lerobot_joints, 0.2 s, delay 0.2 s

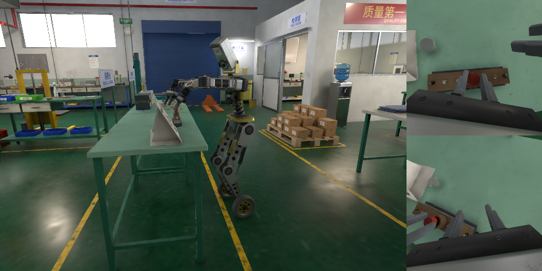R joints 88 59 -86 105 -104 60 25, 541 -223 153, 51 24 -83, 42 -91 0, 50. L joints 96 6 -99 91 -113 66 66, 490 -99 126, 46 -23 -86, -45 -89 0, 28. Torso joints 416. Base. Camera 883 1827 424, -30 -92 -26, -95 31 -2
{"right_j1.pos": 88.0, "right_j2.pos": 58.8, "right_j3.pos": -86.4, "right_j4.pos": 105.2, "right_j5.pos": -104.2, "right_j6.pos": 60.4, "right_j7.pos": 24.7, "right_grip.pos": 45, "left_j1.pos": 95.6, "left_j2.pos": 5.6, "left_j3.pos": -99.1, "left_j4.pos": 90.9, "left_j5.pos": -113.0, "left_j6.pos": 66.3, "left_j7.pos": 66.0, "left_grip.pos": 25, "t1.pos": 415.8, "forward.pos": 0.0, "left.pos": 0.0, "turn_left.pos": 0.0}

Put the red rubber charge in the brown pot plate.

{"right_j1.pos": 88.0, "right_j2.pos": 58.8, "right_j3.pos": -86.4, "right_j4.pos": 105.2, "right_j5.pos": -104.2, "right_j6.pos": 60.4, "right_j7.pos": 24.7, "right_grip.pos": 45, "left_j1.pos": 94.8, "left_j2.pos": 5.6, "left_j3.pos": -99.7, "left_j4.pos": 91.0, "left_j5.pos": -114.0, "left_j6.pos": 65.8, "left_j7.pos": 66.4, "left_grip.pos": 22, "t1.pos": 415.8, "forward.pos": 0.0, "left.pos": 0.0, "turn_left.pos": 0.0}
